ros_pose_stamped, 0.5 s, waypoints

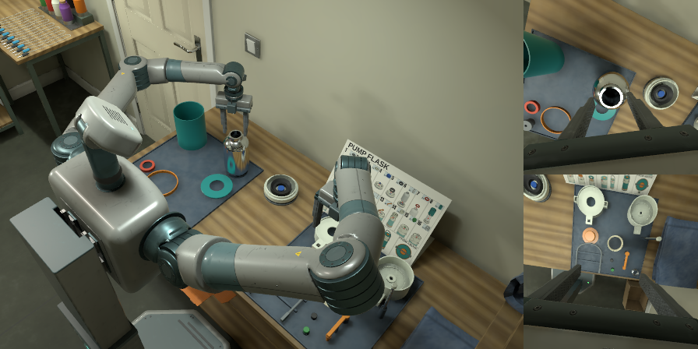R 436 -417 389, 0 0 -100, 0 -100 0, 128. L 665 220 228, 0 0 -100, 53 -85 0, 70. Base. Camera -221 -744 1393, 50 46 -73, 69 -72 1
right_pose: {position: {x: 0.4358, y: -0.4168, z: 0.3887}, orientation: {x: -1.000, y: -0.001, z: 0.001, w: 0.001}}
right_gripper: {position: 0.1280}
left_pose: {position: {x: 0.6652, y: 0.2200, z: 0.2280}, orientation: {x: -0.961, y: -0.276, z: -0.001, w: 0.002}}
left_gripper: {position: 0.0700}
base: {forward: 0.0000, left: 0.0000, turn_left: 0.000}

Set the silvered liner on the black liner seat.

left_pose: {position: {x: 0.6645, y: 0.2209, z: 0.2070}, orientation: {x: -0.961, y: -0.276, z: -0.001, w: 0.003}}
